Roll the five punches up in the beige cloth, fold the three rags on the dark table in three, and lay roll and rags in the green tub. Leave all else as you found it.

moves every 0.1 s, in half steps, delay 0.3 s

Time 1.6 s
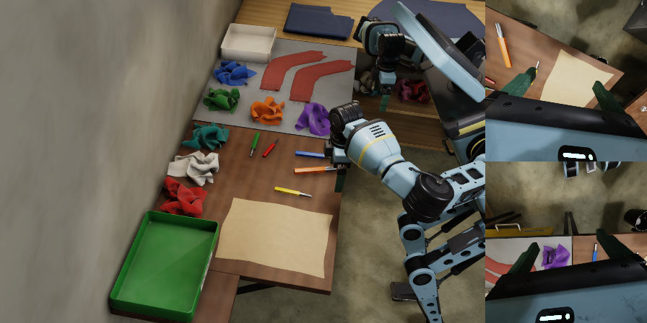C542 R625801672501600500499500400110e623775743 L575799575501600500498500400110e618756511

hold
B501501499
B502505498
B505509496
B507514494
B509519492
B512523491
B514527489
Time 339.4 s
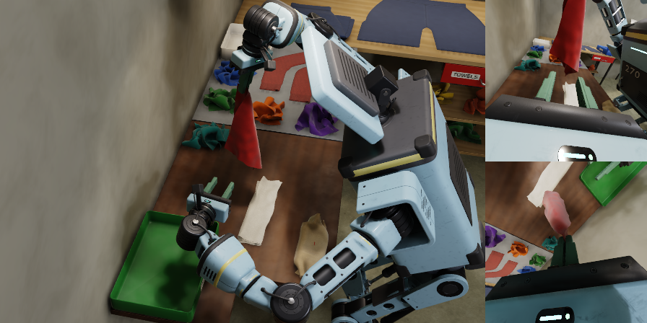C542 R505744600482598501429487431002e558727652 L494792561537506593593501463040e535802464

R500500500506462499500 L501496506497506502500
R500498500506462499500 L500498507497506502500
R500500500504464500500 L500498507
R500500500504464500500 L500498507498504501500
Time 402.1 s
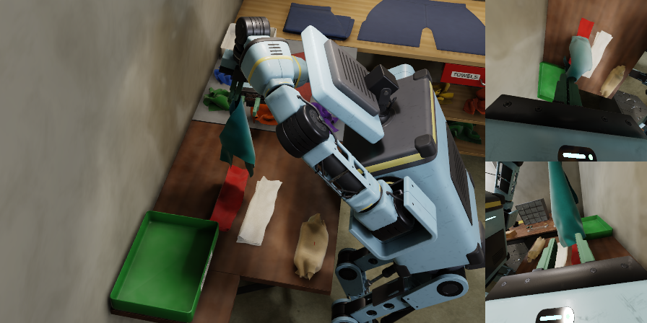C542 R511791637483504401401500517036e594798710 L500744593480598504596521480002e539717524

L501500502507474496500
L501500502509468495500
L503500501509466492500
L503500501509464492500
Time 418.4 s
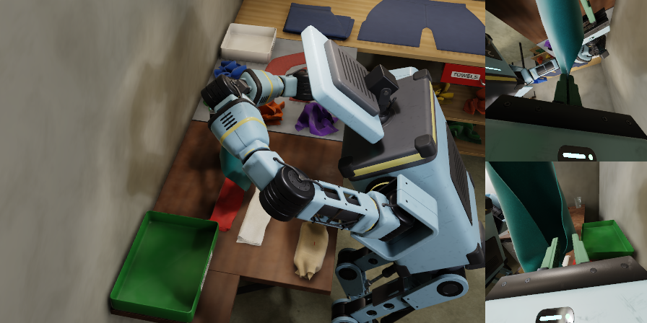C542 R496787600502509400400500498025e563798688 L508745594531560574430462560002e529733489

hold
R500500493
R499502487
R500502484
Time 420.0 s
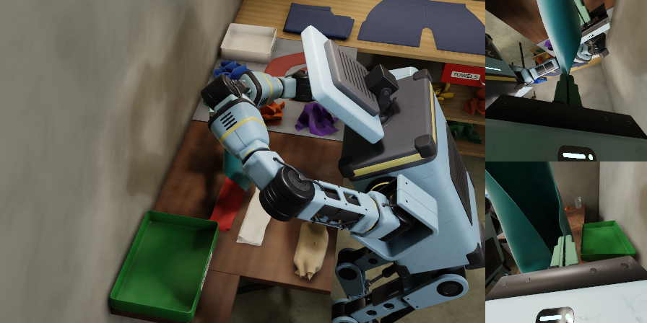C542 R496787597502509400400500498002e562798686 L508745594531560574430462560002e529733489

hold
hold
hold
hold
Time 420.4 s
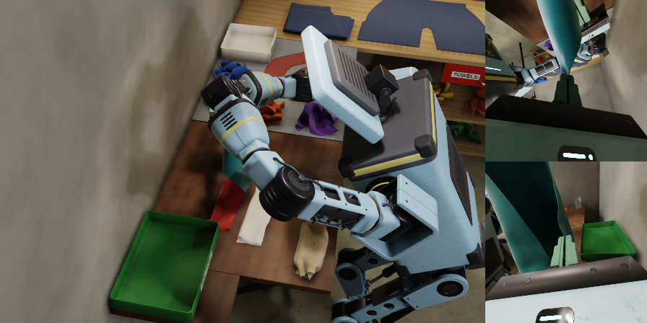C542 R496787597502509400400500498002e562798686 L508745594531560574430462560002e529733489

hold
hold
hold
hold
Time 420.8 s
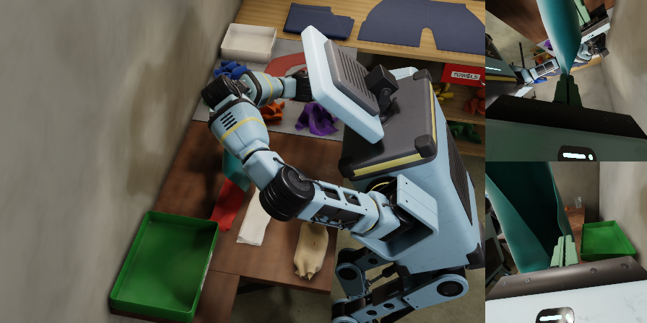C542 R496787597502509400400500498002e562798686 L508745594531560574430462560002e529733489

hold
hold
R499498503504500500500 L498500497500504507500
R499496505508502502500 L495500491498508517500
R497492511513504502500 L491500489496512525500
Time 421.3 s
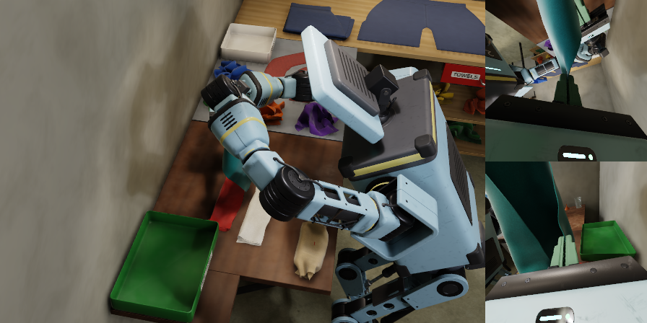C542 R496787597502509400400500498002e562798686 L508745594531560574430462560002e529733489

R498492513514506501500 L487500486496514533500
R496488514515506503500 L487502486495516535500e499500503
R494490513517506502500e502462515 L486502485494518534500e493510504
R494490513517506502500e503460512 L484502484493520532500e493506508
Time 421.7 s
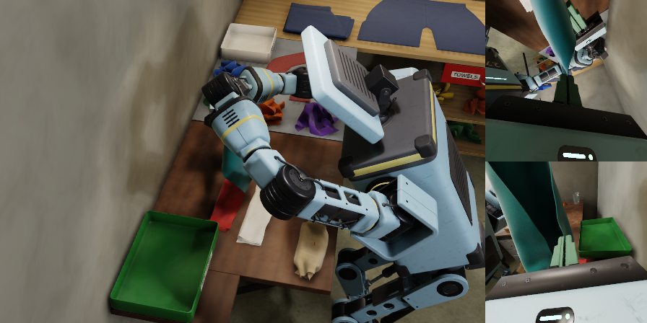C542 R496786599500517401400499500002e562793688 L506745592526567570442453567002e530732490

R494490513515506503500 L483502487493520532500
R495490512515506503500 L484502488493520532500
R494490513517506502500 L483504487493520532500
R494488513517506502500 L483504487492522530500
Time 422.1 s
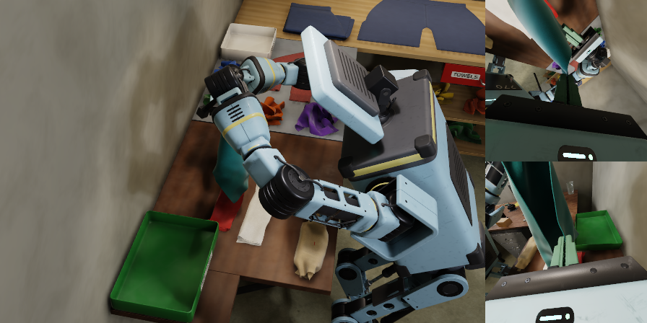C542 R494784601496527404400498504002e562787691 L504745589519574564463445575002e529733490

R491490512518506503500 L481504488492524530500
R491490512518506503500 L481504491489524529500
R490488515517506502500 L480504489489522529500
R490488515515506503500 L480504489491524528500
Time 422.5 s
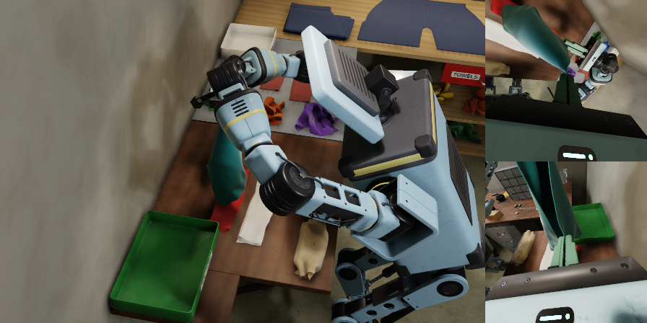C542 R493781604491540409400495508002e562779692 L499746586510582557492443582002e529732492

R489490513515506503500 L480506489491526528500
R488490512517506502500 L478508490488526528500
R489490513517506502500 L479506492487524526500
R489488513517506502500 L479506492487526526500
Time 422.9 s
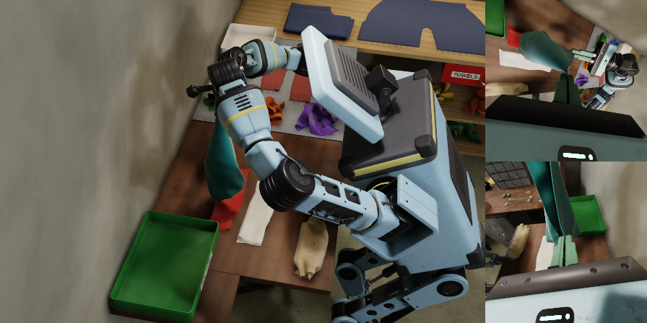C542 R491779607487549414401492511002e562774692 L495747584502586551515449585002e529731494

R487490514518506503500 L476506491487526526500
R486490513518506503500 L474508492488526523500
R485490514517506502500 L474508492488528523500
R485490514517506502500 L474508492486528524500
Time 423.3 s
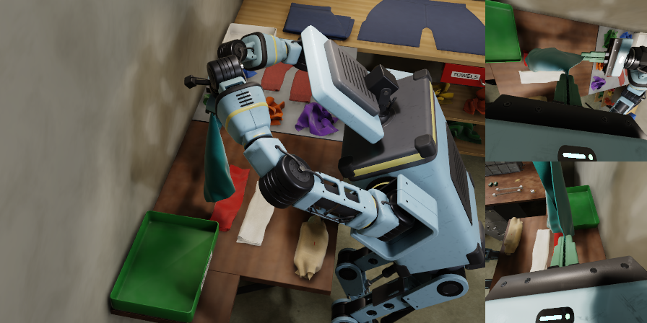C542 R488777610483560422402490514002e561768691 L491749582494590543541462583002e529730496

R486490513518506503500 L474508492485528522500
R487488514518506503500 L475510494484528521500
R485490514518506503500 L475510494484528521500
R483490515517506502500 L474510495486528520500
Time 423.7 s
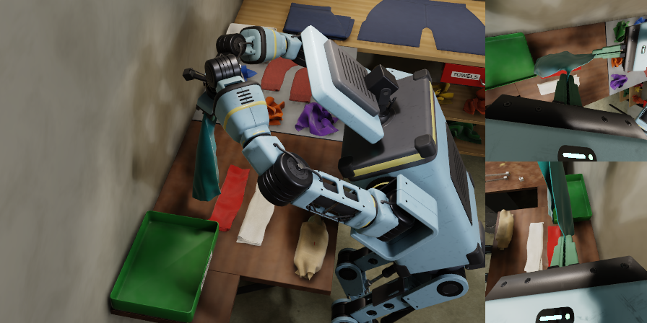C542 R485775613479569431402486516002e560762688 L485750580486592537562479575002e528731498

R482490513517508502500 L474510495486530520500
R484490512518508503500 L474512495485530518500
R484490512518506503500 L474510495483530519500
R482492513518506503500 L472512496482530517500
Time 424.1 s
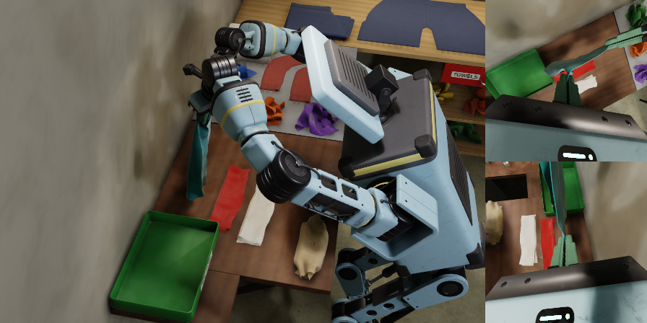C542 R481772616474578443403482519002e559755684 L479753579479593530581499559002e527731501

R482492513518506503500 L473512497484530516500e498498513
R482490513518506503500 L472514496484530516500
R481492511520506502500 L473510497484532516500
R483492510520508502500 L473514497482532513500
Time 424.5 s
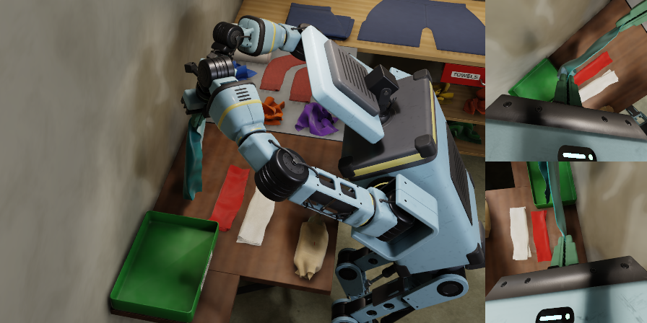C542 R478771618470583453405477520002e558751681 L474755578474593524590515541002e527732503

R481492511518508503500 L471514498482532513500
R481492511518506503500 L471514498484532512500
R481494511520506502500 L472514500484532512500
R480492509520506502500 L472514500484534512500
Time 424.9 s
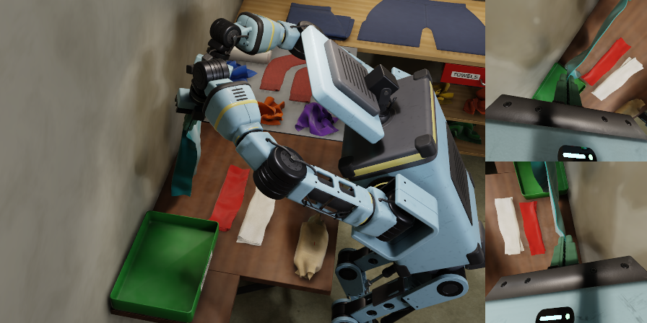C542 R474769621467588467406473521002e556746675 L468758577469593519595528517002e526733506

R478492510520508502500 L472514500484532509500
R476494510521508504500 L469516499491520505500
R476494510524508505500 L468520500
R479496508521506504500 L472516500
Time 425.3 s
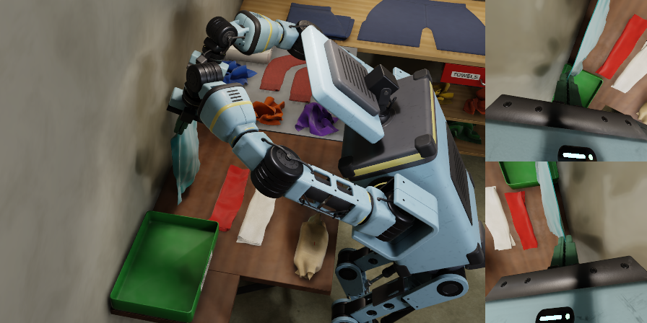C542 R469767623464592483408468521002e554741667 L461761577465592516592537486002e524735510

R483498507515506503500 L481510499
L490506499
R498498504504502500500
hold
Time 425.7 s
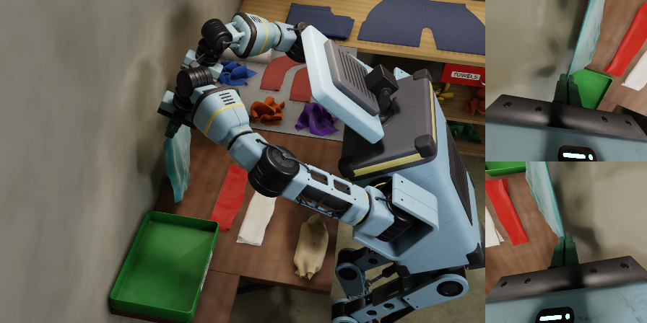C542 R465766625462592498409463520002e552739659 L455765578465592517591538483002e523738513

hold
hold
hold
hold
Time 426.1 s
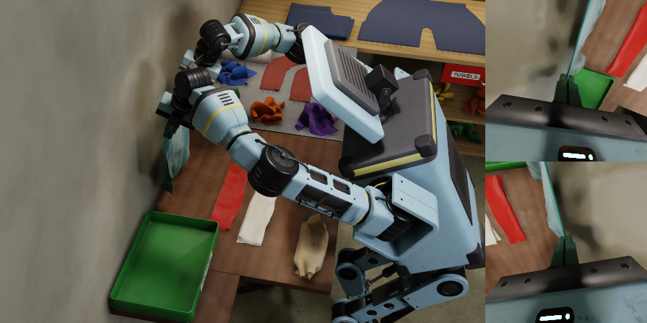C542 R465766625462592500410462520002e552738657 L455765578465592517591538483002e523738513

hold
hold
hold
hold
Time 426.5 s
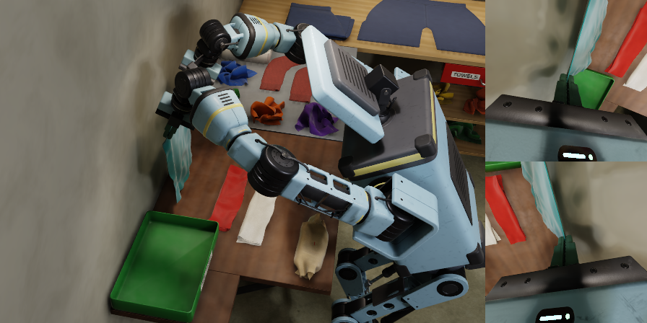C542 R465766625462592500410462520002e552738657 L455765578465592517591538483002e523738513

hold
hold
hold
hold
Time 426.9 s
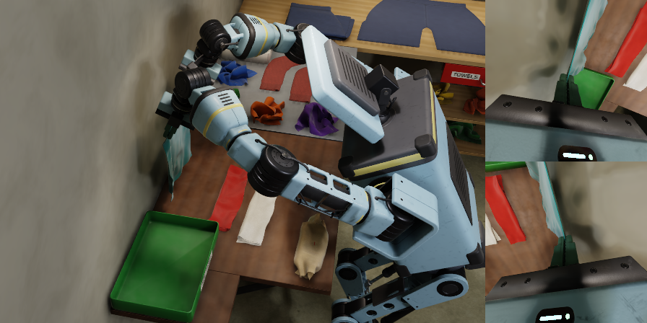C542 R465766625462592500410462520002e552738657 L455765578465592517591538483002e523738513

hold
hold
hold
hold
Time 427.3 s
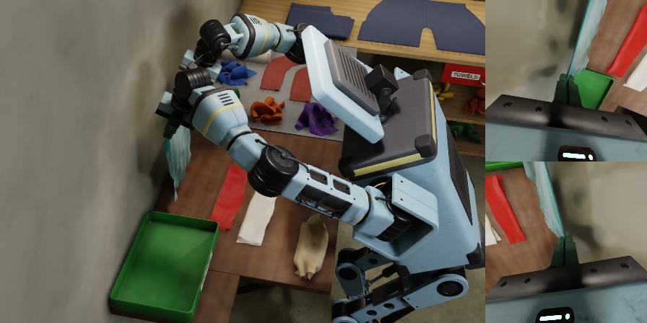C542 R465766625462592500410462520002e552738657 L455765578465592517591538483002e523738513

hold
hold
hold
hold
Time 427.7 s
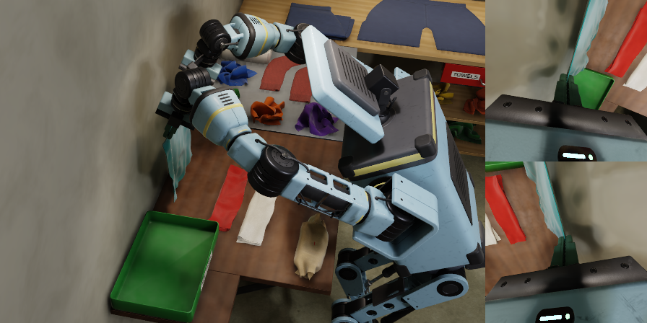C542 R465766625462592500410462520002e552738657 L455765578465592517591538483002e523738513

hold
hold
hold
hold
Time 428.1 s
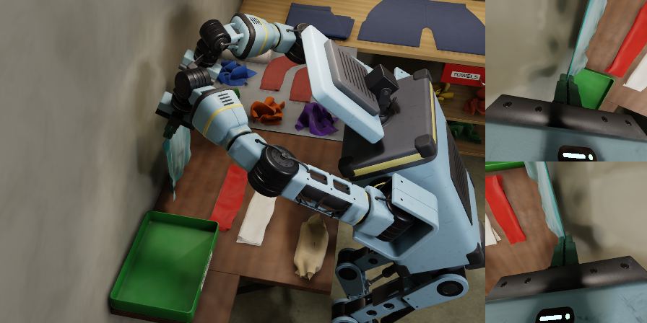C542 R465766625462592500410462520002e552738657 L455765578465592517591538483002e523738513

hold
hold
hold
hold
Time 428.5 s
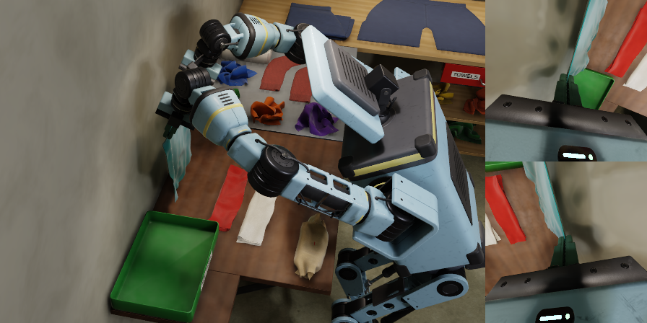C542 R465766625462592500410462520002e552738657 L455765578465592517591538483002e523738513

hold
hold
hold
R502502503 L501500497
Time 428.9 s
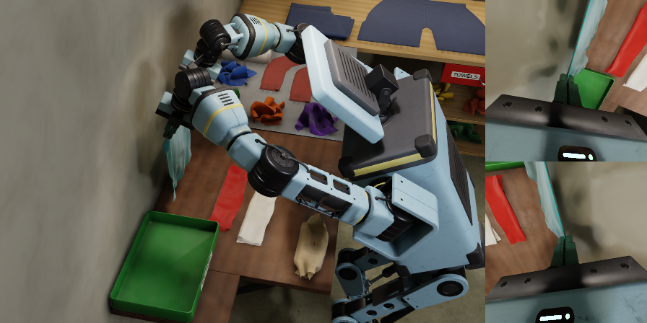C542 R465766625462592500410462520002e552738657 L455765578465592517591538483002e523738513

R499510503 L497508499497500499500
R494518501 L494518501496498500500
R488530503 L490530503
R484540505 L488538503498500501500
R484548505e494518506 L485546502
R486550504e497514506 L487548501
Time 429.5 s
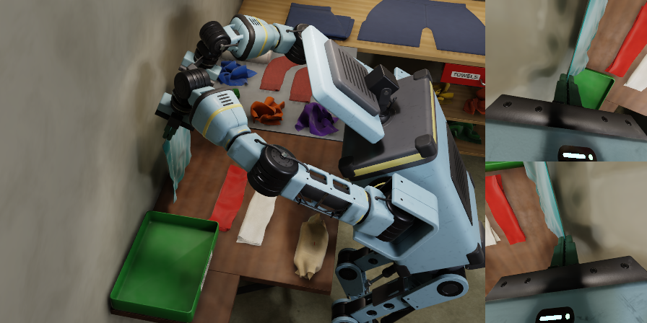C542 R464768625462592500410462520002e551739658 L454767578465592515591538483002e522739514

R492548502499500498500e495520507 L491548501499500498500
R498546501498500497500 L497546499500500496500
R507542500499500494500 L506542499499500494500
R515536498499500491500 L514536496498500492500
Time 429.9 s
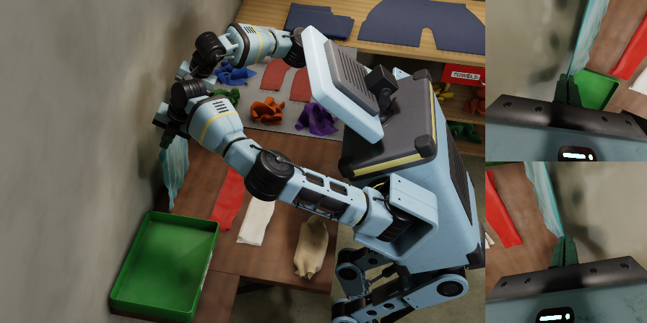C542 R461777626462592500410463520002e550743658 L451776579465592515591538482002e521743514

R526532497499500491500 L526530494498500492500
R535528493498500492500 L537528492498500489500
R543528491498500489500 L543528491497502488500e501500474
R548528491496500486500 L548528491496502486500
